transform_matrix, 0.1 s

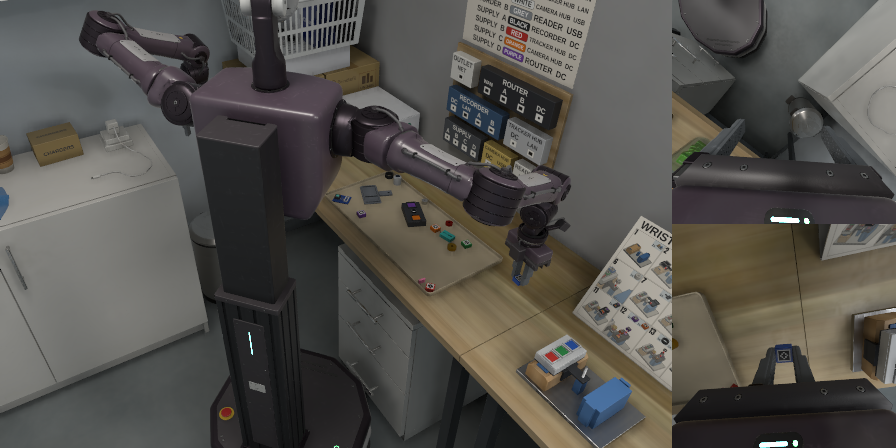R 180 -594 870, 1 1 -100, -71 -70 -1, 23. L 410 421 975, 0 0 -100, 0 100 0, 110. Base. Camera -963 -500 1864, 74 26 -62, 33 -95 -1
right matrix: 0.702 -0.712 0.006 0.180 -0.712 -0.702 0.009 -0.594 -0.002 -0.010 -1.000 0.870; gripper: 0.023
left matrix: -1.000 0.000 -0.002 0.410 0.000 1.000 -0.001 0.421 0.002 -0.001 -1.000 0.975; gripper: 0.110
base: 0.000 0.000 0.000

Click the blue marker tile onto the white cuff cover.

right matrix: 0.726 -0.687 0.005 0.142 -0.687 -0.726 0.001 -0.627 0.003 -0.004 -1.000 0.875; gripper: 0.000
left matrix: -1.000 0.000 -0.002 0.410 0.000 1.000 0.000 0.421 0.002 0.000 -1.000 0.975
